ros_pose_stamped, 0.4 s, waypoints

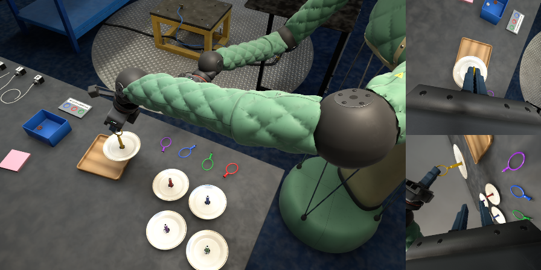R 802 -58 159, 66 66 -36, -32 -18 -93, 26. L 1006 -6 205, 42 -22 -88, -47 -88 0, 3. Camera 879 631 887, -14 -62 -77, -98 22 0
right_pose: {position: {x: 0.8022, y: -0.0576, z: 0.1591}, orientation: {x: -0.746, y: 0.352, z: -0.189, w: 0.533}}
right_gripper: {position: 0.0256}
left_pose: {position: {x: 1.0061, y: -0.0057, z: 0.2048}, orientation: {x: 0.941, y: -0.235, z: 0.236, w: 0.060}}
left_gripper: {position: 0.0032}

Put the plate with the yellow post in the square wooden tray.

right_pose: {position: {x: 0.8021, y: -0.0578, z: 0.1595}, orientation: {x: -0.746, y: 0.351, z: -0.189, w: 0.533}}
left_pose: {position: {x: 1.0625, y: -0.0417, z: 0.1885}, orientation: {x: 0.942, y: -0.229, z: 0.237, w: 0.059}}
left_gripper: {position: 0.0001}
